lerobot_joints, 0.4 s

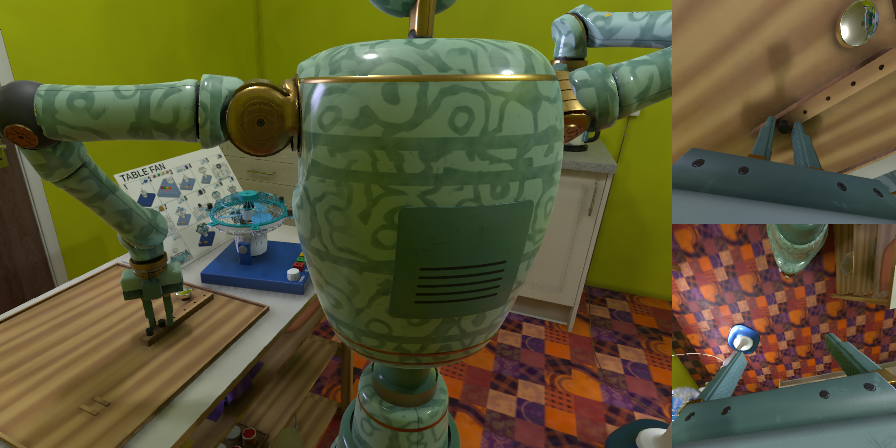R joints 50 117 -26 137 -96 111 -151, 234 -400 402, 0 0 -100, 57 82 1, 110. L joints 4 96 -58 116 74 -41 -125, 203 475 37, -1 -2 -100, 14 -99 2, 24. Torso joints 398. Base. Camera -606 246 573, 91 -17 -38, -18 -98 0
{"right_j1.pos": 49.6, "right_j2.pos": 117.3, "right_j3.pos": -25.6, "right_j4.pos": 136.5, "right_j5.pos": -96.4, "right_j6.pos": 110.5, "right_j7.pos": -150.7, "right_grip.pos": 100, "left_j1.pos": 4.1, "left_j2.pos": 95.9, "left_j3.pos": -58.4, "left_j4.pos": 116.0, "left_j5.pos": 74.0, "left_j6.pos": -41.5, "left_j7.pos": -125.3, "left_grip.pos": 22, "t1.pos": 398.2, "forward.pos": 0.0, "left.pos": 0.0, "turn_left.pos": 0.0}

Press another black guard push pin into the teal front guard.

{"right_j1.pos": 49.7, "right_j2.pos": 117.4, "right_j3.pos": -25.8, "right_j4.pos": 136.5, "right_j5.pos": -96.4, "right_j6.pos": 110.4, "right_j7.pos": -150.8, "right_grip.pos": 100, "left_j1.pos": 4.3, "left_j2.pos": 98.1, "left_j3.pos": -58.2, "left_j4.pos": 117.9, "left_j5.pos": 74.9, "left_j6.pos": -41.4, "left_j7.pos": -125.1, "left_grip.pos": 0, "t1.pos": 398.2, "forward.pos": -0.1, "left.pos": 0.1, "turn_left.pos": 0.0}
